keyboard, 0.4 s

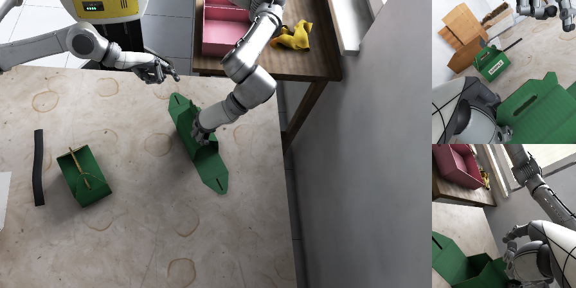R -100 777 600, 39 84 -37, 89 -24 40, 0, tips 27 85 101, 31 118 131, 5 44 71, -11 41 64. L 52 827 493, -1 100 0, 94 0 33, 0, tips 18 -48 131, 24 -64 134, 6 -62 134, -11 -61 131. Base. Camera 944, 8 87 48, 100 -9 0

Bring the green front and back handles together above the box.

L> d1 f3 e1 thumb -1 0 0 index 0 1 0 middle 0 1 0
